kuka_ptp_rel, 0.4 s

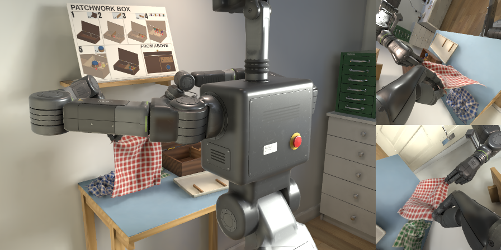R joints 98 25 -92 98 89 -49 -22, 484 43 249, 35 0 -94, 0 100 -1, 0, tips 13 42 124, 23 43 123, 4 49 126, -10 43 56, -22 42 51. L joints 100 58 -94 97 119 -64 -78, 483 223 247, 35 0 -94, 24 97 9, 0, tips 16 -43 122, 23 -56 125, 6 -52 123, -10 -43 56, -22 -42 51. Torso joints 323. Base. Camera -632 683 604, 79 -56 -26, -58 -81 -2

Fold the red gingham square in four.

R: PTP_REL {A1 -1.60, A2 0.17, A3 -0.49, A4 -1.03, A5 -1.53, A6 1.41, A7 -1.47}
L: PTP_REL {A1 -1.66, A2 -0.92, A3 -0.08, A4 -0.87, A5 -1.34, A6 2.07, A7 -0.75}
